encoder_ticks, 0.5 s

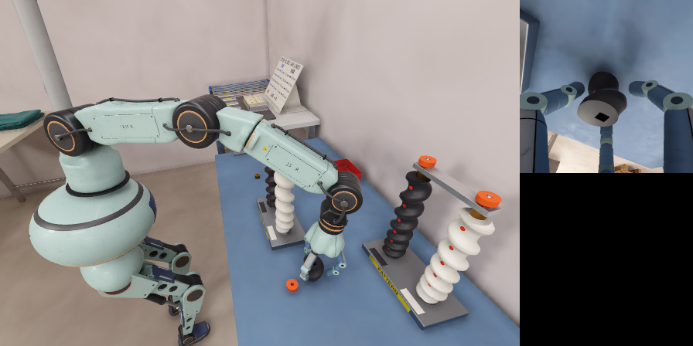R joints 48 73 43 -1 70 58, 374 -505 41, -21 6 -98, -28 -96 0, 64, tips 0 -40 147, 35 20 147, -35 20 146. Torso joints 269. Base. Camera 78 -774 619, 41 72 -56, 84 -53 -7
2596,2878,2533,2041,2839,2712,64,0,-40,147,35,20,147,-35,20,146,269,0,0,2048

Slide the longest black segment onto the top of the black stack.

2596,2883,2530,2041,2834,2712,48,0,-30,147,27,16,147,-27,16,146,269,0,0,2048
